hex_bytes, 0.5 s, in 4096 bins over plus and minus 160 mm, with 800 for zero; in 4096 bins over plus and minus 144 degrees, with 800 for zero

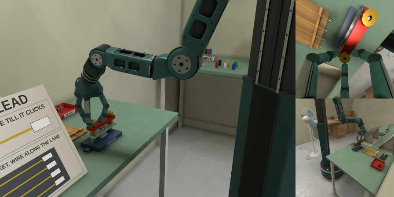R -194 408 907, 4 100 -2, 86 -4 -50, 40, tips 0 -28 152, 25 14 152, -24 14 152. Base. Camera 514, 0 34 94, 100 -1 0

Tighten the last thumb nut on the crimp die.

80580480B7F87F784FEF08008737D97657A57BB89F7AA7BE800800800
